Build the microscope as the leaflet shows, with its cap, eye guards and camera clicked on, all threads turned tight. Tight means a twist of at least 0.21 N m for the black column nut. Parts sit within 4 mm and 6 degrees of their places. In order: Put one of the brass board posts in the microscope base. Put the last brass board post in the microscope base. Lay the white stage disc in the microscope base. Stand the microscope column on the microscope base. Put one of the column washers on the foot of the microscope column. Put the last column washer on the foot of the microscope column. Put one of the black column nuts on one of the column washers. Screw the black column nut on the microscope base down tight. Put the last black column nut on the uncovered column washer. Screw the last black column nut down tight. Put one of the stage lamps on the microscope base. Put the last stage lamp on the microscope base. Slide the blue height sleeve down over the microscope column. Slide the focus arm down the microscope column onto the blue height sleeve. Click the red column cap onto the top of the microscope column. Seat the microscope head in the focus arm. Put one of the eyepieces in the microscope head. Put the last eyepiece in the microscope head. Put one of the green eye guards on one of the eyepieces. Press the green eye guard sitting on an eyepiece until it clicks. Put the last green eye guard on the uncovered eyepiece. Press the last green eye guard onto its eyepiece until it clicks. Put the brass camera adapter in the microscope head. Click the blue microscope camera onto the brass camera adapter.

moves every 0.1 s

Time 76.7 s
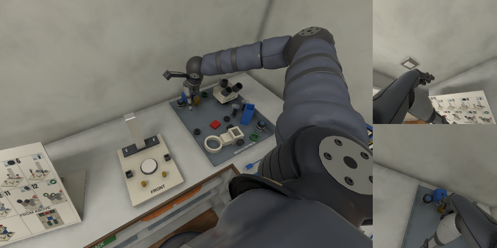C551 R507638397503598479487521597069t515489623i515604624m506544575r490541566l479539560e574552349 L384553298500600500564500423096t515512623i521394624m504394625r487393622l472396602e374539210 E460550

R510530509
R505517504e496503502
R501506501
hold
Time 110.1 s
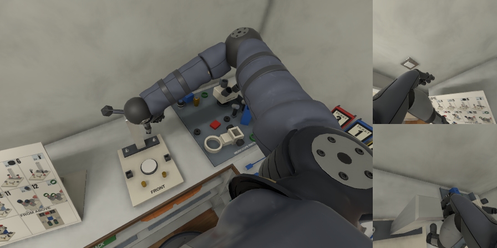C551 R468630357500600500507500600012t517528606i517566608m506543574r490541566l479539560e538553356 L383553298500600500564500423096t515512623i521394624m504394625r487393622l472396602e375539210 E460550

R500472500e506485500
R500483500
R500492500
hold
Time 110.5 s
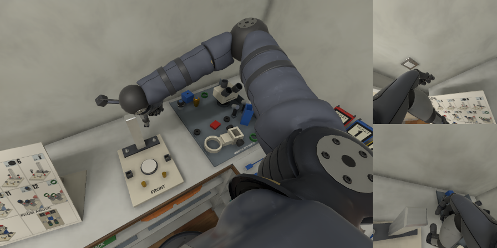C551 R468622358500600500507500600012t517528606i517566608m506543574r490541566l479539560e540549356 L383553298500600500564500423096t515512623i521394624m504394625r487393622l472396602e374540210 E460550

hold
hold
Rt500500501i500501502
Rt500494509i498509511
Rt501479517i497524517
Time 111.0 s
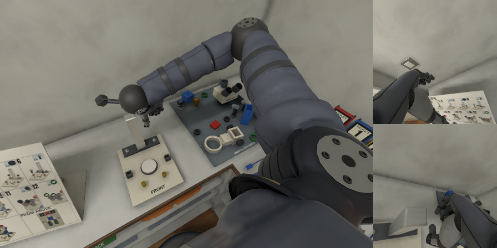C551 R468622357500600500507500600019t517524613i516572617m506543574r490541566l479539560e540549356 L383553298500600500564500423096t515512623i521394624m504394625r487393622l472396602e375540210 E460550

Rt500468515i498531512
Rt498469507i500524504
Ri501515498
Rt498491498
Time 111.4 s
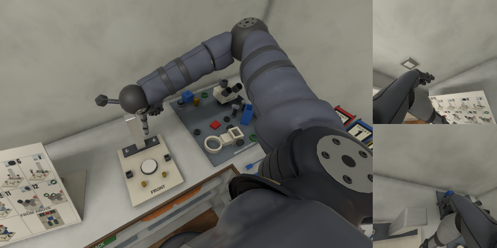C551 R468622357500600500507500600068t516490624i515603625m506544574r490541566l479539560e540549356 L384553298500600500564500423096t515512623i521394624m504394625r487393622l472396602e375539210 E460550

hold
hold
hold
R511496504500499500500t500506501i500498500
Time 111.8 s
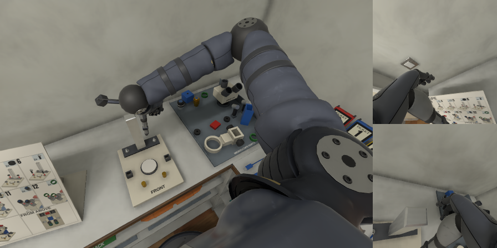C551 R469622358500600500506500600070t515488623i515601625m506544574r490541566l479539560e540549356 L384553298500600500564500423096t515512623i521394624m504394625r487393622l472396602e375539210 E460550

R523492509500497499500t500516501i500490500
R536490515500493498500t500516501i500490500
R545491517500490496500t500513500i500493499
R548496519500487495500t500513500i500491499e557497488
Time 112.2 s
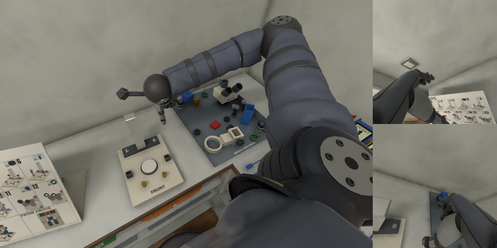C551 R485618364504600500495500600045t515506624i515589626m506544574r490541566l479539560e557548354 L383553298500600500564500423096t515512623i521394624m504394625r487393622l472396602e374539210 E460550

R548502518500485494500t500514500i500489500e557499484
R546508518501484494500t500506500i500488500
R545513517502484494500t500503500i500495500
R544517516502484493500t500502500i500496500
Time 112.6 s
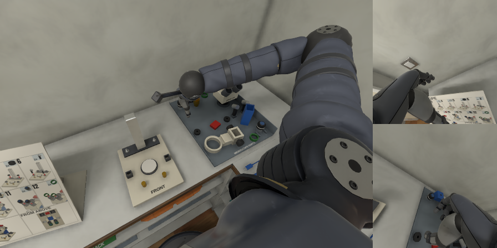C551 R505622371513599504472500596030t515516624i515577625m506544574r490541566l479539560e581550346 L383553298500600500564500423096t515512623i521394624m504394625r487393622l472396602e375539210 E460550

R543518516502484493500
R542519516503484494500t500501500i500496500
R543519516503483494500t500506499i500492499m500500497r500500497l500501498
R544519516503483494500t500502500i500498500m499500500r500499500l500501500
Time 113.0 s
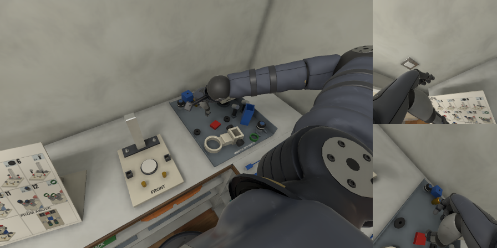C551 R523630378520597511450501586023t515520624i515571625m506543572r490541564l478539559e598555334 L384553298500600500564500423096t515512623i521394624m504394625r487393622l472396602e375540210 E460550

R545519516504484495500t500500501i500503500m500500501
R545521516504485496500r500500502
R544522516504486496500t500499500
R540526515503489496500
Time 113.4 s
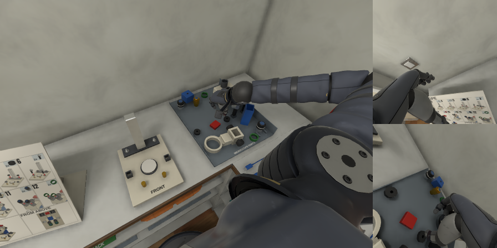C551 R542640386523595521433500574026t515519625i515575625m506543574r490540566l478540560e609558322 L383553298500600500564500423096t515512623i521394624m504394625r487393622l472396602e374540210 E460550

R536530513503491497500
R527527510
R517521506
R507511503
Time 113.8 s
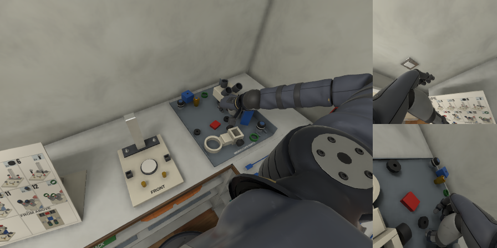C551 R552650389524594524428500570026t515518624i515576625m506543574r490540566l478540560e610558320 L383553298500600500564500423096t515512623i521394624m504394625r487393622l472396602e374539210 E460550

R502504500500500500500
hold
hold
R500508500
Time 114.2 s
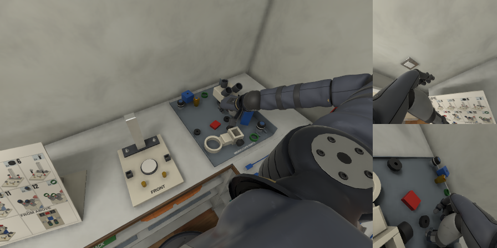C551 R552651389524594524428500570026t515518624i515576625m506543574r490540566l478540560e610558321 L384553298500600500564500423096t515512623i521394624m504394625r487393622l472396602e375539210 E460550

R501516500
R500518500
R500514500
R500507499
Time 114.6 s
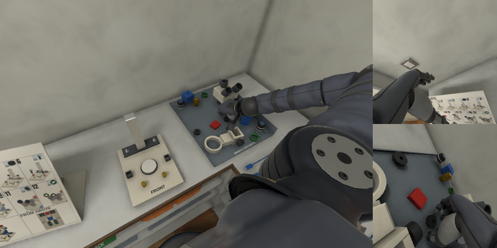C551 R553657389524594524428500570026t515518624i515576625m506543574r490540566l478540560e607558325 L384553298500600500564500423096t515512623i521394624m504394625r487393622l472396602e375539209 E460550

hold
hold
R500500500t500505500i500496500
Rt500512500i500488500
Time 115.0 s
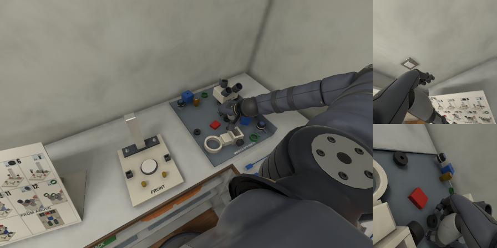C551 R552658389524594524428500570022t515521624i515573625m506543574r490540566l478540560e606558325 L384553298500600500564500423096t515512623i521394624m504394625r487393622l472396602e374539210 E460550

Rt500512500
Rt500511500i500488500
Rt501503499i501496499r500500499
Rt502509497i502490497m500500498r500500497l501500498
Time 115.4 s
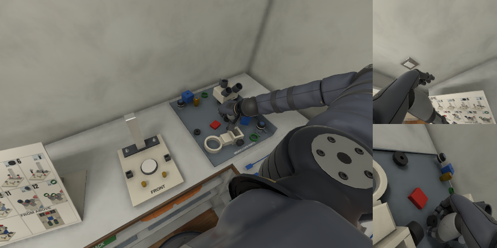C551 R552657389524594524428500570015t515526625i515568626m506544574r490540566l478540560e606558325 L384553298500600500564500423096t515512623i521394624m504394625r487393622l472396602e375539210 E460550

Rt502516494i503484494m500500497
Rt501517495i502484495m500500497r500500497l501500497
Rt502519495i502483495m500500497r500500497
Rm500500497r500500497l500500498
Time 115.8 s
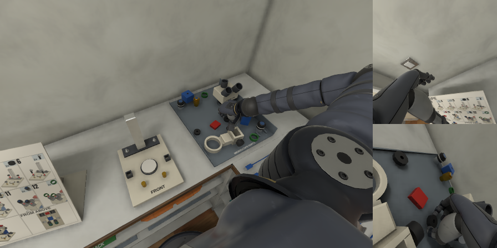C551 R553658389524594524428500570014t515526624i516567625m506544570r490540562l479540556e606558325 L384553298500600500564500423096t515512623i521394624m504394625r487393622l472396602e375539210 E460550

R500499500m500500497r500500497l500500498
R500495500t502518495m500500497r500500497l500500498
R500490500e504497495 Le501500500
R500486500m500500497r500501497l500501498e505496494
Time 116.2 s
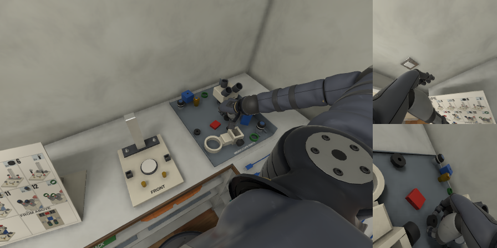C551 R552655389524594524428500570014t515527624i516567625m507544567r490540559l479540554e607557324 L384553298500600500564500423096t515512623i521394624m504394625r487393622l472396602e375539210 E460550

R500486499
R499486500m500500497l500501498
R500489500
R501494500m500501498r499501499l500501498
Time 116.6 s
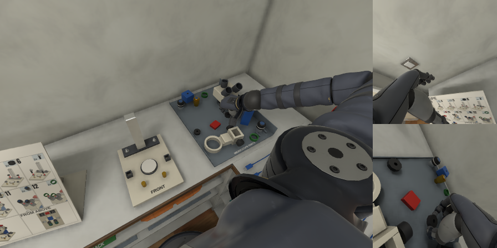C551 R553650389524594524428500570014t515527624i516567625m507544563r490541557l478541552e609556321 L384553298500600500564500423096t515512623i521394624m504394625r487393622l472396602e375539210 E460550

R500498500
hold
Rr500502499
R498499499
R488496495
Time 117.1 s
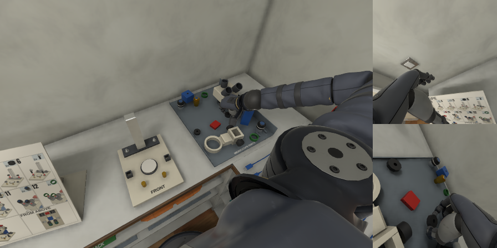C551 R552649389524594524428500570014t515527624i516567625m507545563r490543556l478542550e609556321 L384553298500600500564500423096t515512623i521394624m504394625r487393622l472396602e375539210 E460550

R475492490
R462489483500499500500
R455488478500498500500
R452488474
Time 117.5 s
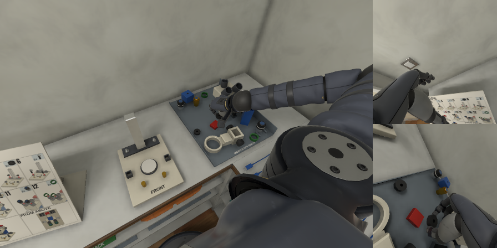C551 R540646384523594525427500569014t515527624i516567625m507545563r490543555l478542550e606557325 L383553298500600500564500423096t515512623i521394624m504394625r487393622l472396602e374539210 E460550

R453490472499498501500
R454492470499498501500
R455493469499498501500
R455494467499497501500
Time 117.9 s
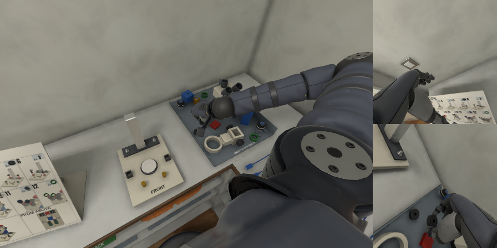C551 R518642370522595524425500567014t515527624i516567625m507545563r490543555l478542550e597558334 L383553298500600500564500423096t515512623i521394624m504394625r487393622l472396602e374539210 E460550

R456495466499497501500
R457496464499497500500e462505527
R458497464499498500500e455506527
R458497464499498501500e453506525
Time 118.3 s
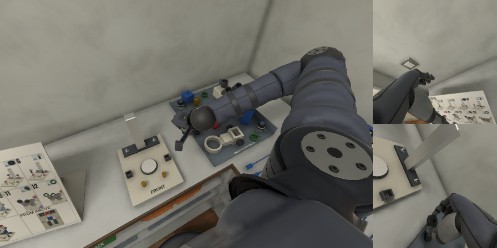C551 R499640356520595524423500564014t515527624i516567625m507545563r490543555l478542550e581561346 L383553298500600500564500423096t515512623i521394624m504394625r487393622l472396602e375539210 E460550

R458497464498497501500
R458496464499497501500
R458496463499498501500
R458497463499498501500e439510510
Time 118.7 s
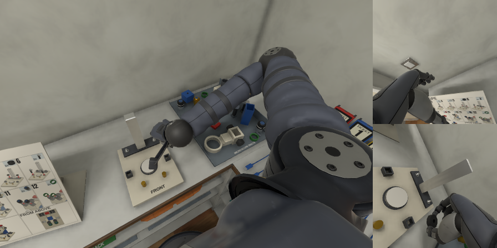C551 R481638340517596523421500561014t515527624i516567625m507545563r490543555l478542550e559565353 L384553298500600500564500423096t515512623i521394624m504394625r487393622l472396602e375539210 E460550

R457497464499497500500e437509505
R457497465499497500500e439509500
R457497468499498501500e443510495
R457500480499498501500e452506493
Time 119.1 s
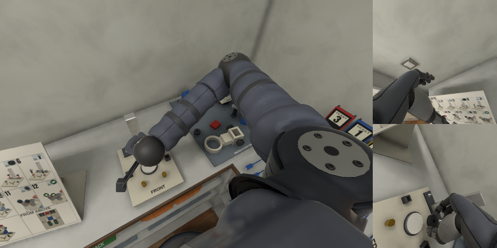C551 R463637326516596523419500558014t515527624i516567625m507545563r490543555l478542550e533569354 L384553298500600500564500423096t515512623i521394624m504394625r487393622l472396602e375539210 E460550

R458503495
R463506517500498501500
R468509534499498501500
R475510543
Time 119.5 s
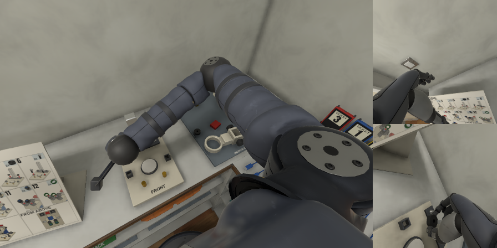C551 R447640331515596522417500556014t515527624i516567625m507545563r490543555l478542550e524571352 L384553298500600500564500423096t515512623i521394624m504394625r487393622l472396602e375539210 E460550

R480511542e502498501
R487513530
R493515516
R498511506
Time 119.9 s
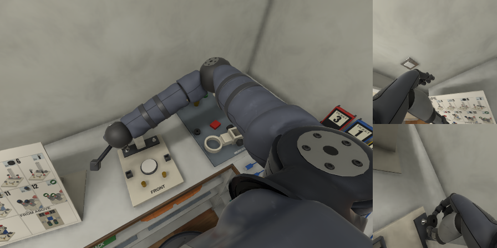C551 R440645343515597521417501556014t515527624i515567625m507545563r490543555l478542550e523571352 L384553298500600500564500423096t515512623i521394624m504394625r487393622l472396602e375539210 E460550

hold
hold
hold
hold
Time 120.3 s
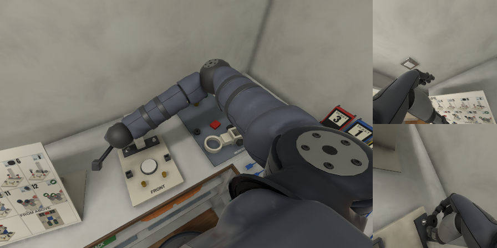C551 R440646344515597522417500556014t515527624i515567625m507545563r490543555l478542550e523572352 L383553298500600500564500423096t515512623i521394624m504394625r487393622l472396602e375539210 E460550

R501502499
R501504499500500501500t503518495
R501506499
R501506499
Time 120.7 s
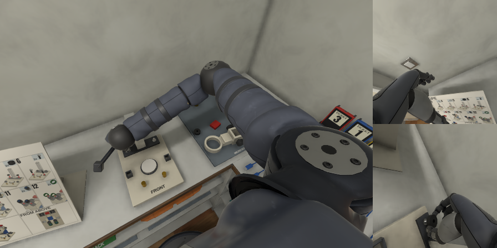C551 R440648343514597522417499556014t516527624i515567625m507545563r490543555l478542550e524573352 L384553298500600500564500423096t515512623i521394624m504394625r487393622l472396602e375539210 E460550

R500506500
R500505500
R500505500
R500505500
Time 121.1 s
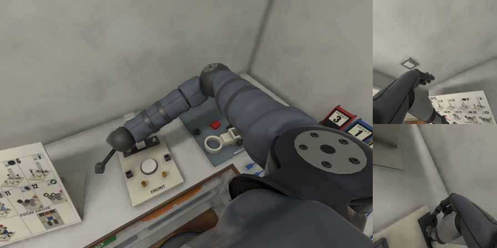C551 R440650343514597522417499556014t516527624i515567625m507545563r490543555l478542550e524575351 L384553298500600500564500423096t515512623i521394624m504394625r487393622l472396602e375539210 E460550

R500504500
hold
hold
hold
R500500501
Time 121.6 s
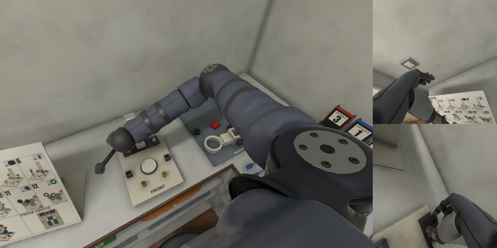C551 R440651343514597522417499556014t516527624i515567625m507545563r490543555l478542550e523575351 L384553298500600500564500423096t515512623i521394624m504394625r487393622l472396602e375539210 E460550

hold
hold
hold
R500500500
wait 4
R500500500
hold
hold
Rt501514496i502486496
Rt500505499i500495499
Rt500499500i500501500
Rt500498500i500502500
Rt500497500i500503500
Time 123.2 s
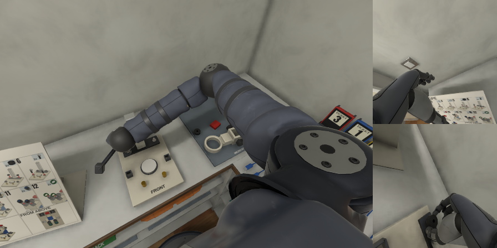C551 R440650343514597522417499556018t515524624i515569626m507545563r490543555l478542550e523575351 L384553298500600500564500423096t515512623i521394624m504394625r487393622l472396602e375539210 E460550

Rt500496500i500504500
Rt500494500i500506500m500499505r500499502l500499501
Rm500498507r500498506l501498505
Rm500498507r500498504l500498504
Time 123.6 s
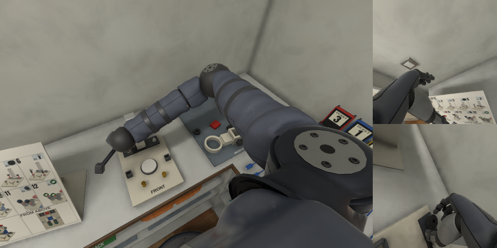C551 R440650343514597522417499556025t515519624i515575626m507543568r490541559l478540554e523575351 L384553298500600500564500423096t515512623i521394624m504394625r487393622l472396602e375539210 E460550

Rm500500506r500497504l501499506
Rm500501504r500499505
R500501500500502500500m500501503l501500504
R501502500499503500500r500501503l500500502
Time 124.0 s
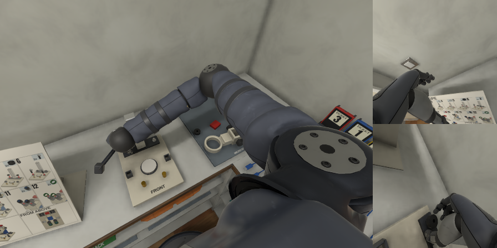C551 R440651343514597521418500557027t515518624i515575626m507543573r490540565l479539559e523575351 L384553298500600500564500423096t515512623i521394624m504394625r487393622l472396602e375539210 E460550

R501502500499504501500r500500502
R501501501499505501500r500500501
R500500500499505501500
R500500500499505501500
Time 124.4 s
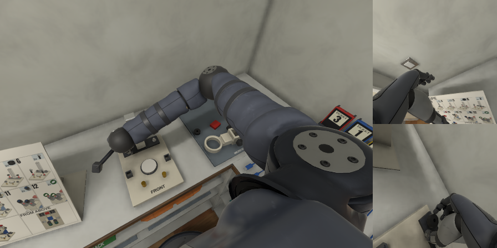C551 R440651343514597519422499563027t515518624i515575626m507544574r490540566l478539559e523576351 L384553298500600500564500423096t515512623i521394624m504394625r487393622l472396602e375539210 E460550

R500500500499505500500
R500500500499504500500
R500500500499504501500
R501500500499505501500
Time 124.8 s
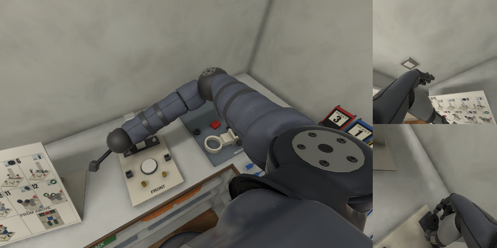C551 R441651343515598516426500568027t515518624i515575626m507544574r490540566l478539559e522577350 L384553298500600500564500423096t515512623i521394624m504394625r487393622l472396602e375539210 E460550

hold
hold
Rt500503500i500496500
Rt500505500i500495500
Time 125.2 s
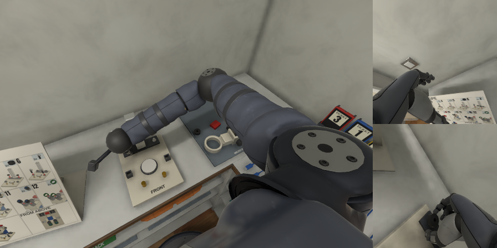C551 R441651343515598515428500569026t515519624i515575626m507544574r490540566l478539559e522578350 L384553298500600500564500423096t515512623i521394624m504394625r487393622l472396602e375539210 E460550

Ri500495500
Rt500504500i500495500
Rt500504500i500495500
Rt500504500i500499500
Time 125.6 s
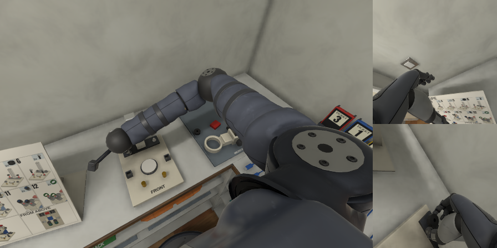C551 R441651343515598515428500569017t516525624i515569626m507544574r490540566l478539559e522578350 L384553298500600500564500423096t515512623i521394624m504394625r487393622l472396602e375539210 E460550

R500500500t500504500
Rt500504500
Rt499502499i500495499
Rt500508498i501488498m500500498r500500498l501500499
Rt501514496i502482495m500500497r500500497l501500497
Rt501516495i502482494m500500497r500500497
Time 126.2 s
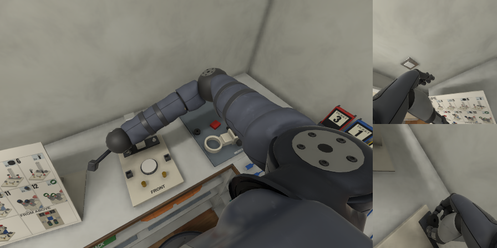C551 R441651343515598515428500569014t515527624i515568626m507544573r490540565l479539559e522578350 L384553298500600500564500423096t515512623i521394624m504394625r487393622l472396602e375539210 E460550

Rt502517495i503482495m500500497r500500497l501500497
Rm500500497r500500497
Rm500500497r500500497l500500498
Rm500500497r500500497l500500498
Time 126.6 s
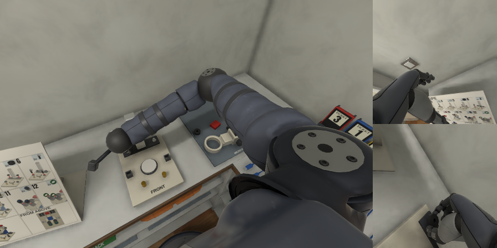C551 R441651343515598516428500569013t516527624i516567626m507544567r490540560l479540554e522578350 L384553298500600500564500423096t515512623i521394624m504394625r487393622l472396602e375539210 E460550

hold
Rm500500497r500501498l500501498
hold
hold
Rm500501498r499501499l500501499
hold
hold
Rr500501499l500501499
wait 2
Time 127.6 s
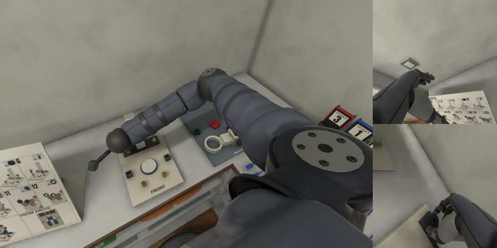C551 R441651343515598516428500569014t516527624i516567626m507545563r490542556l478542551e522578350 L384553298500600500564500423096t515512623i521394624m504394625r487393622l472396602e375539210 E460550

Rt501511497i501489497m500500501r500499501l500499501
Rt500497500i500503500m500500502r500499502l500499502
Rt499495500i502505500m500500503r500499503
Rt493497500i507503500r500500503l501500502
Rt487502500i513498500m500500502l501500502
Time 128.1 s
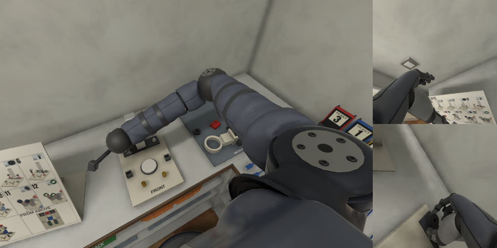C551 R441651343515598515428500569020t511524624i521571626m507545566r490541560l478541554e522578350 L384553298500600500564500423096t515512623i521394624m504394625r487393622l472396602e375539210 E460550

Rt484507500i515493500m500500502r500500502
Rt489509500i511492500
Rt499511500i502490499m500500502r500500501l500500501
Rt508514499i493486497r500500501
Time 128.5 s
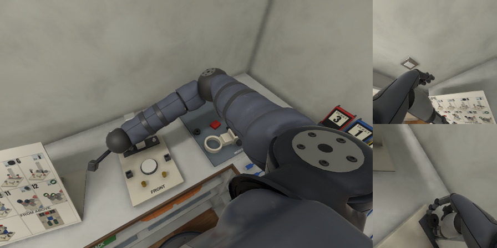C551 R441651343515598515428500569005t499533624i533561625m507545568r490541561l478541555e522578350 L384553298500600500564500423096t515512623i521394624m504394625r487393622l472396602e375539210 E460550

Rt513516498i490483495
Rt515511499i491486496
Rt515511498i492486495r500500501l500499501
Rt515512497i492486494
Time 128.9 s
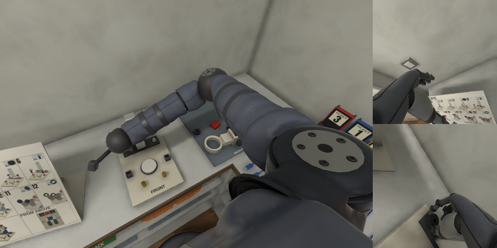C551 R441651343515598515428500569007t503532625i529563626m507545569r490541562l478541556e522578350 L384553298500600500564500423096t515512623i521394624m504394625r487393622l472396602e375539210 E460550

Rt515513496i492485494m500500501
Rt515515495i492485493
Rt515516494i493484493
R500499500t514517494i494482494
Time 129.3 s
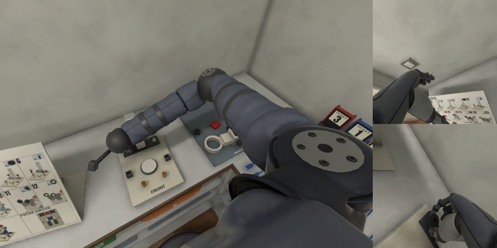C551 R441651343515598515428500569012t510529624i522567626m507545569r490541563l478540556e522578350 L384553298500600500564500423096t515512623i521394624m504394625r487393622l472396602e375539210 E460550

Rt512519494i495481494
Rt511519494
Rt504499499i497500499
Rt502496499i498503499
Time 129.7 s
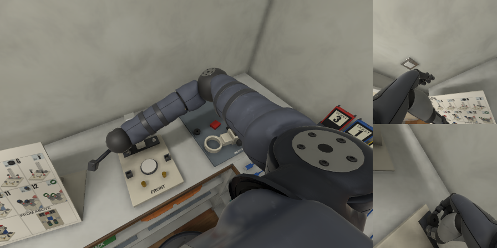C551 R441651343515598515428500569016t517526624i515569626m507545570r490541563l478540556e522578350 L384553298500600500564500423096t515512623i521394624m504394625r487393622l472396602e375539210 E460550

Rt501496500i499504500
Rt496498500i504503500
Rt488501500i511499500
Rt483505500i516494500
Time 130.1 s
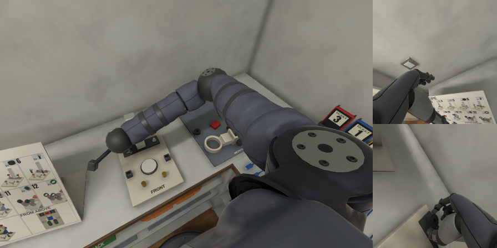C551 R441651343515598515428500569019t509524624i523571626m507545570r490541563l478540556e522578350 L384553298500600500564500423096t515512623i521394624m504394625r487393622l472396602e375539210 E460550

Rt484508500i514492500
Rt493510500i506491500
Rt504513499i497488498
Rt513517498i492484495
